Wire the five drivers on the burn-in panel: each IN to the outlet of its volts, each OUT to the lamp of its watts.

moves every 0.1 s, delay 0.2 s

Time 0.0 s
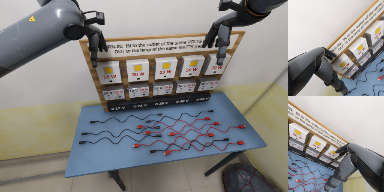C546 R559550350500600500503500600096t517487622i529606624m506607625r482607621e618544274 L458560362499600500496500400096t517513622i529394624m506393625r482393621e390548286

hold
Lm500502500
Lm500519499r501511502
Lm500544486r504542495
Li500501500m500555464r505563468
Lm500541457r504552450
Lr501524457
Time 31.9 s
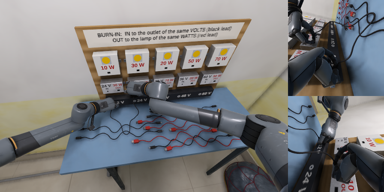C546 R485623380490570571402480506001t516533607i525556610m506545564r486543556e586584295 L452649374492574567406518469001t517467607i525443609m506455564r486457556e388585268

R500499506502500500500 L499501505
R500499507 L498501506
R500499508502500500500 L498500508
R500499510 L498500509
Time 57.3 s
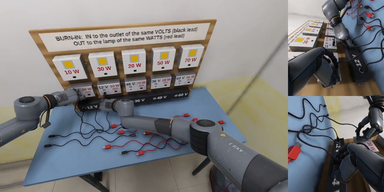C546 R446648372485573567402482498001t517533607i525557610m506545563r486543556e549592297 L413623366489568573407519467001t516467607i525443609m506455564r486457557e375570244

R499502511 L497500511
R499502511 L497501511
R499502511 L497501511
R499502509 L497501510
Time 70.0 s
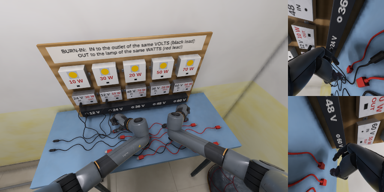C546 R567665367565575512503481598014t517525624i525567625m506544575r487540567e589607269 L458665347435575489538519409015t517475624i525432625m506456575r487460567e440620263

L499501501
hold
hold
hold
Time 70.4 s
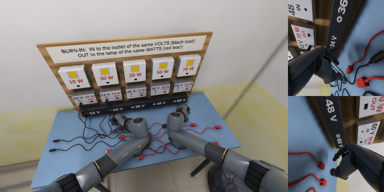C546 R567665367565575512503481598014t517525624i525567625m506544575r487540567e589607269 L458665347435575489537519409015t517475624i525432625m506456575r487460567e440620262

R499514500501501501500 L500506501500494500500
R499527501501502501500 L500513503500489500500
R499527501500501501500 L500515504500488499500
R500518501 L500515503500488499500
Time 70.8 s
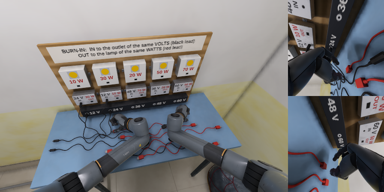C546 R567671367564576512505480598014t517525624i525567625m506544575r487540567e587609270 L458668348436575484545519413015t517475624i525432625m506456575r487460567e444620265

R500513499 L500515501500492500500
R500509499 L500514499
L500512499
L500510500
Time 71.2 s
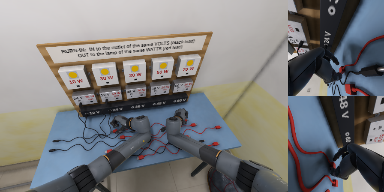C546 R566676368564576512505480598013t514526623i525567625m506544575r487540567e584610270 L458674348439575476555519418015t517475624i525432625m506456575r487460567e451618269

Rt504497500
Lt502500500
R501504500t505497500 Lt503501500
Rt505497501 Lt504501500
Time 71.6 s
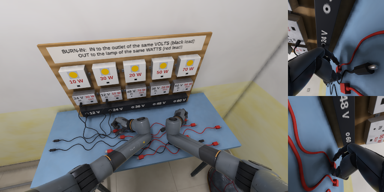C546 R566676368564576512505480598012t514526623i525567625m506544575r487540567e584610270 L458676348439575476554519418014t514474624i525432625m506456575r487460567e451618269

Rt504500501i500498500 Lt504497500i500503500
Rt503502501i500496500 Lt503495500i500506500
Rt503503501i500496500
Rt503504500i500496500 L499503501t503495500i500506500
Rt503504500i500496500 Lt502495500i499506500
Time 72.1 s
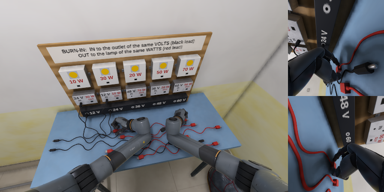C546 R566676368564576512505480598010t514528623i525564625m506544575r487540567e584610271 L458676348439575476554519418009t514472623i525437625m506456575r487460567e451618269

Rt503505500i500496500 Li499507499
Ri500495500 Lt502500500i500504499
Rt502502500i499495500 Lt502491498i499511496m500500498r500500498
Rt503508498i499492497m500500499r500500499 Lt503482494i498520492m500500497r500500497
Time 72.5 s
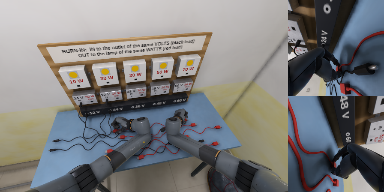C546 R566676368564576512505480598005t515530624i525561625m506544575r487540567e584610270 L458676348438575477554519418006t515470624i525439626m506456575r487460567e451618269

Rt504517495i499484493m500500497r500500497 Lt504475491i498525488
Rt504525491i498477488 Li498525488m500500497r500500497
R502502499t504523492m500500497r500500497 L500502500i498526488m500500497r500500497
R501500499i498476489m500500497r500500497 L500499499t507478492m500500497r500500497
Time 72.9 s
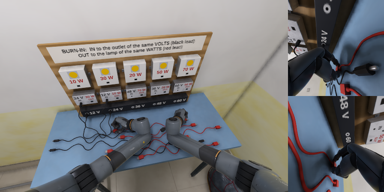C546 R566676368564576513505480598002t515533623i525560625m506544573r487540565e584610270 L458676348438575477554520418002t513467623i525441625m506456572r487460564e451618269

R501495499m500500497r500500497 L500494499m500500497r500500497
R501488499t507522492m500500497r500500497 L500488500t507480493i498522490m500500497r500500497
R500479500t507516495i499484494m500500497r500500497e510494501 L500480500t507487496i499515494m500500497
R500475500t507510498i499490497m500500497 L499476499t507490498i499512496m500500497r500499497
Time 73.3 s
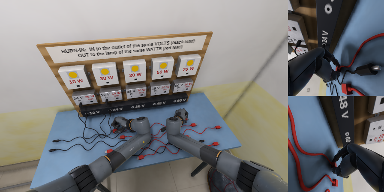C546 R567674367564576512505480598001t512533623i525558624m506544569r487540561e585609269 L458673348439575477554519418002t513467623i525442625m506456568r487460560e450618268

R500483500m500500497r500501497 L500483500m500500497
R500495499m500500497 L500494500
R500500500t503510497 Lt503488496m500499498r500499499
Rm500501498r500501499 Lr500498499
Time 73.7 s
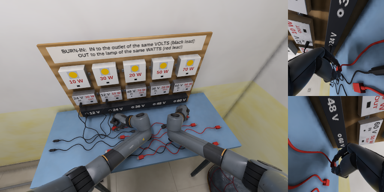C546 R567667367564576512505480598003t516532624i525560625m506544565r487541558e588608269 L458667348439576477554519418004t516469624i525441625m506456565r487459557e448618268

hold
L500499500
R500497499500499500500 L500497500500501500500
R500484497500492500500 L501486498500507500500
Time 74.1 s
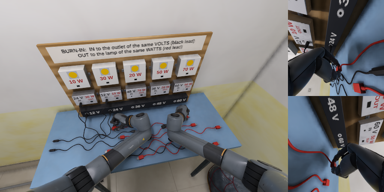C546 R567667367564576512505480598004t515532623i525560625m506545564r487542557e588608269 L458667348439575477554519418004t516469623i525441625m506455563r486457556e448618267

R499470492500485500500 L501474494500513500500e474505487
R496459482501481500500t503512496i499488495r500501500 L503467485501516500500t503487497i499514495
R491457471501480500500t503515495i499485494e542478476 L504466476501517500500t503485496i499516494
R483461465500480500500t503517495i499483493e536477477 L503472468500517500500t503482495i498518492
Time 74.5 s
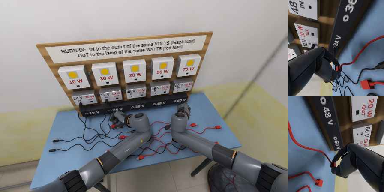C546 R566656364560576524487480597004t515532623i525559625m506545563r486542557e600603263 L458657345436576487540519411004t516469623i525441625m506455563r486457556e439620262

R476467464500481500500t504519494i499481492e528479479 L500480464500516500500t503480494i498520491
R468472466500481500500t505521493i498479491 L493486465500516500500t504478492i498523489
R462477469500481500500t506523491i498477489 L485490470500516500500t506475491i498524488
R458479473500480500500 L477490484500516500500
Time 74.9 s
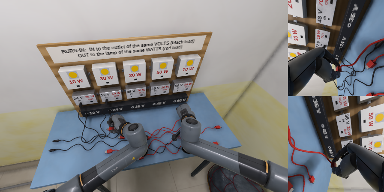C546 R556641350551576541459479589003t514533623i525559625m506545563r486543557e612594255 L458648332435576504517520403003t513468623i524442625m506455563r486457556e424621249

R456480478500481501500 L472489498500516500500t508476491
R453481483500481501500e500496509 L471488509501516500500e456476489
R452481488500480500500e497497515 L474488515501516500500e459473494
R452481492500480500500e494498519 L478489518500516500500
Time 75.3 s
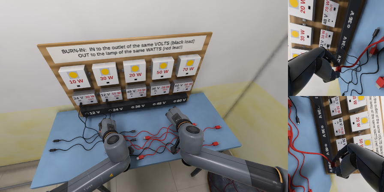C546 R536632340536576554436478574002t513533622i525559625m506545563r486543557e614592255 L447643330438576521493520402003t513468623i524442625m506455563r486457556e405613240

R451481494500481501500e491499522 L480490518500516500500
R451481497500481501500e488498526 L482491518501517500500
R451481500500480501500e486496529 L483491518501517500500
R451481504500480501500e484494532 L484492518501516499500
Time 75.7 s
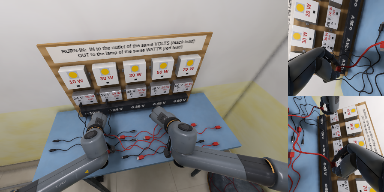C546 R515624338519575563417478552002t513533622i525559625m506545563r486543557e610592264 L439639338445576535469521407003t513468623i524442625m506455563r486457556e391601238

R452481507500480501500e482491534 L486493518501516499500
R452481510500480501500e481486536 L488495517500517500500
R452480513500481501500e478483537 L489495516500517500500t509476491
R454481515500483501500e475480536 L490495515501516499500
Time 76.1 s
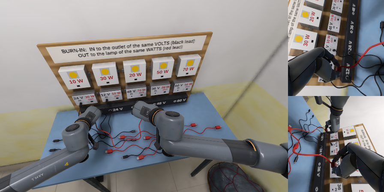C546 R493616340500575566406477525002t513533622i525559625m506545563r486543557e602588279 L433635346456576548447521418003t513468623i524442625m506455563r486457556e382587238

R454481518500485501500 L491497514501516499500
R454481522500491501500t508522492i498477489 L493497513500517499500
R455482525 L494497513500517499500
R461485527500499500500 L494498511501517499500
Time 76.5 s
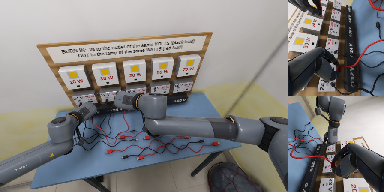C546 R472608347486575565403477505002t513533622i525559625m506545563r486543557e589580294 L430634352469576558429522433003t513468623i524442625m506455563r486457556e377578240

R468488528 L495500508501517500500
R479491526 L497500506501516500500
R488494523 L499499504500515499500
R496498515 L500499501500510500500
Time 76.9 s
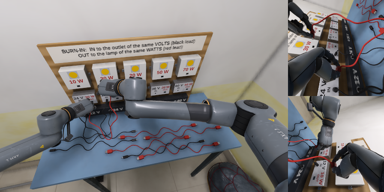C546 R458603358485575564403478504002t513533622i525559625m506545563r486543557e575575302 L429634356485575565415523453003t513468623i524442625m506455563r486457556e377573242

Rt508520494i498479491 Lt509482494i499518492
Rt508512497i499486495r500500499 Lt509489497i499511496
Rt507510498i499489496
Lt505488497
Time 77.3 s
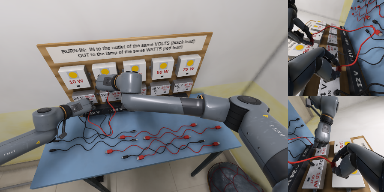C546 R456602362485575565403477504003t514532623i525559625m506545563r486543557e573574303 L429634357491575566411523461004t516469623i525441625m506455563r486457556e376572243

Lt502488497
Rt503512497i499489496
hold
hold
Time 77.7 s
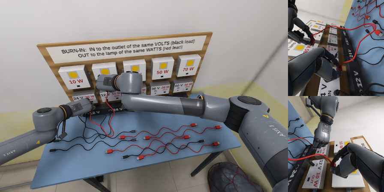C546 R457602362485575565403477504005t517531624i525559625m506545563r486543556e573574303 L429634357491575566411523461005t518469624i525441625m506455563r486457556e376572243

hold
hold
Rt502512497 Lt501487496
hold
hold
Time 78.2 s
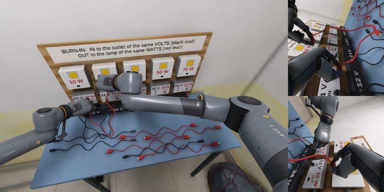C546 R457602362485575565403477504004t517531624i525559625m506545563r486543556e573574303 L429634357491575566411523461005t518469624i525441625m506455563r486457556e376572243

hold
hold
hold
hold
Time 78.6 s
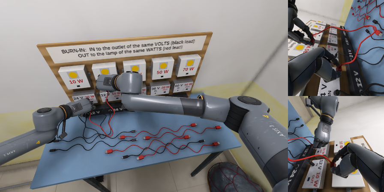C546 R457602362485575565403477504004t516531624i525559625m506545563r486543556e573574303 L429634357491575566411523461004t516469623i525441625m506455563r486457556e376572243

hold
R498501509500499499500t501512497 L499500510500502500500
R496502517500498498500 L497500518500503501500
R496501514500498498500 L497500515i499514495
Lt502489497i499513495
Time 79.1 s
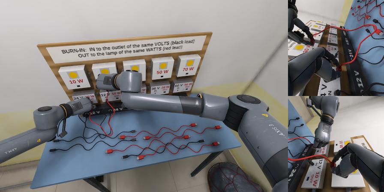C546 R456603366485575565402479503004t514532624i525559625m506545563r486543556e571572305 L428634361492575566410522463004t516469623i525441625m506455563r486457556e376572247

R500499499 L500499500
hold
hold
hold
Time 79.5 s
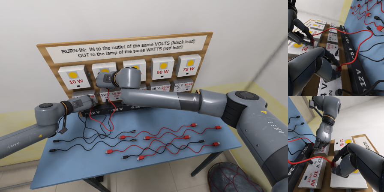C546 R455603367486575564402479502004t514532624i525559625m506545563r486543556e570571305 L428634362492575566410522463004t515469623i525441625m506455563r486457556e376571248

hold
hold
R500500500
hold
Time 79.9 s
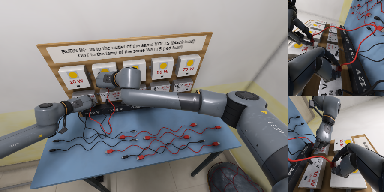C546 R455603367486575564402479502004t514532624i525559625m506545563r486543556e570571305 L428634362492575566410522463004t515469623i525441625m506455563r486457556e376571248

Rt504511497
hold
hold
hold
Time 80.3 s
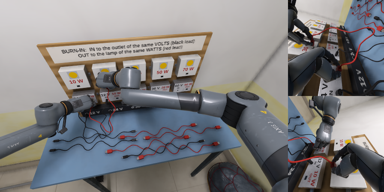C546 R455603367486575565402479502004t514532624i525559625m506545563r486543556e570571305 L428634362492575566410522463004t515469623i525441625m506455563r486457556e376571248

R500500501499502501500 L500500501500499499500
R500500503498503502500 L499500502501499499500
R500500504500503502500 L499501503503499500500
R500501504503501502500 L499501504504500500500
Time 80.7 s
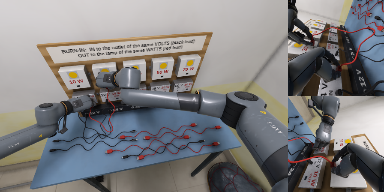C546 R455603368486576564403478504004t514532624i525559625m506545563r486543556e569572305 L428634363492575566410523463004t515469623i525441625m506455563r486457556e377572248

R499502503505500501500 L500501504504500501500
R499501503505500501500 L500501504504500501500
Rt503514496i499487495 L500501504503500501500t503485496i499514495
R500501504501500500500t503517495i499485494 Lt503483495i499516494
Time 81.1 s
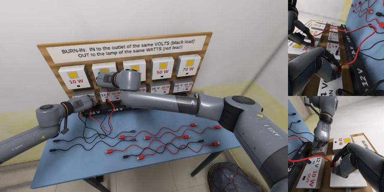C546 R455603369485572568403476504004t515531624i525559625m506545563r486543556e569575304 L428634364491571570410525464004t515469623i525442625m506455563r486457556e378578247

Rt504519494i499483493 Lt503480494i498518493
Rt504521492i498481491 Lt503478493i498521491
Rt504524491i498479490 Lt504476491i498523489
R499501503t505528488i498474487 Lt506472489i498527486
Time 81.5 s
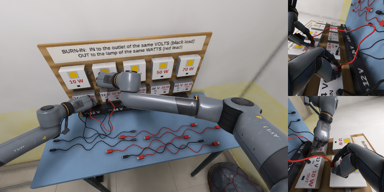C546 R455603369485571569403476504003t515532623i525559625m506545563r486543556e569576304 L428634365491570571410524464004t515468623i524442625m506455563r486457556e378579246

R498501503501500500500t507530487i498473486 L499501504501500500500t507469487i498530484
R498501504502500501500t507531487i498472485 L500501505503500500500
R498501506504500501500 L499501506504500500500
R498502508505500501500 L499502508505500501500
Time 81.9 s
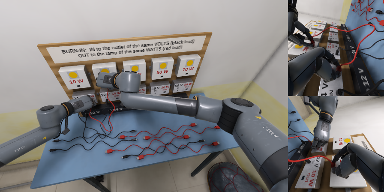C546 R454603370485570570403475504002t514532623i524558624m506545563r486543556e568577304 L427634365491568572410525465003t514468623i524443625m506455563r486457556e379580246

R497503510506500501500 L499503510506500501500
R497503510506500501500 L498503510506500501500
R498504511505499501500 L497504512504500501500
R498504514503499500500 L497504513503500501500
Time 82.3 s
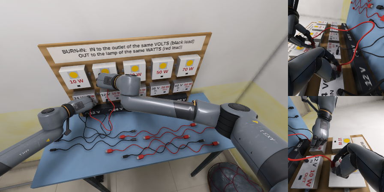C546 R454603372484564575404473502003t514532623i524557624m506545563r486543556e567581303 L427634367490563577410527467003t514468623i524443625m506455563r486457556e382588244

R497504515 L497503515
R497504516 L497504516
Li498530483
R497504515 L497504514
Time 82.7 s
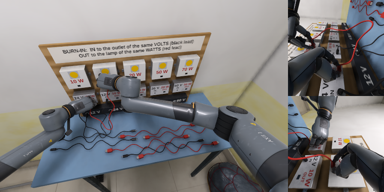C545 R454603373483562576404473501003t514532623i524557624m506545563r486543556e566582304 L427634369489560579409527467003t514468623i524443625m506455563r486457556e383590245

hold
L496504512
hold
hold
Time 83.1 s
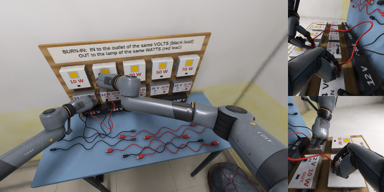C545 R453603374483562576404473501003t513532623i524557624m506545563r486543556e566582304 L427634369489560579409527467003t514469623i524443625m506455563r486457556e383590245

hold
hold
R499502508t504516495i499485494 L498503507500500500500t503483495i499516493
R500501504t501500500i500499500 L499501503t501500500i500501500
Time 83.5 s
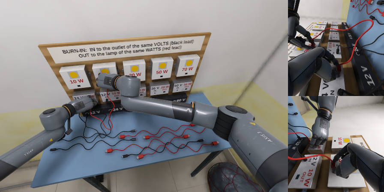C545 R453603374483562576404473501003t513532623i524557624m506545563r486543556e566582304 L427634369489560579410527467003t514469623i524443625m506455563r486457556e383590245

R500500502t500499500i500501500 L500500502t500501500i500499500
R501500500t500499500i500501500 L501500500t500502500i500499500
R501499497t500499500i500502500 L501499497t500501500i500498500
R502498494t500498500i500502500 L502498493t500502500i500498500
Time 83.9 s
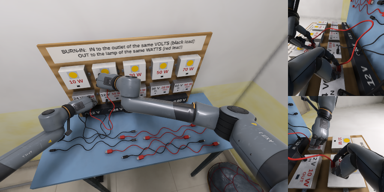C546 R454603371483562576404473501006t513530623i525560625m506545563r486543556e568582301 L428634366489561579410527467007t514471623i525441625m506455563r486457556e383589241

R502496489500500501500t502492500i501508500m500499504r500498504 L502496488t502507500i501491500m500501504r500502504
R502493484t502494500i501510500m500500506r500497506e508500499 L503493484m500500506r500503506
R503489477t503496500i501507500m500500506r500498508 L504490478t502503500m500500506r500502507
R506487472i500502500m500500506 L504488472m500500506r500501506
